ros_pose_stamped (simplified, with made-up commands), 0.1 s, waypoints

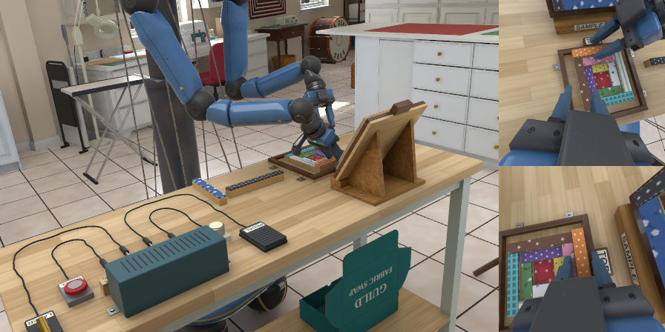R 549 107 49, 14 58 -80, 97 -23 0, 37. L 448 210 110, 48 -32 -82, -56 -83 0, 37. Camera 1307 -1098 585, -64 68 -36, 74 66 -8
right_pose: {position: {x: 0.5491, y: 0.1067, z: 0.0489}, orientation: {x: -0.743, y: -0.590, z: -0.248, w: 0.195}}
right_gripper: {position: 0.0372}
left_pose: {position: {x: 0.4480, y: 0.2104, z: 0.1102}, orientation: {x: 0.911, y: -0.281, z: 0.288, w: 0.087}}
left_gripper: {position: 0.0371}

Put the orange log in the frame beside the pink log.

right_pose: {position: {x: 0.5487, y: 0.1043, z: 0.0626}, orientation: {x: -0.744, y: -0.590, z: -0.245, w: 0.196}}
right_gripper: {position: 0.0322}
left_pose: {position: {x: 0.4483, y: 0.2090, z: 0.1104}, orientation: {x: 0.912, y: -0.280, z: 0.288, w: 0.086}}
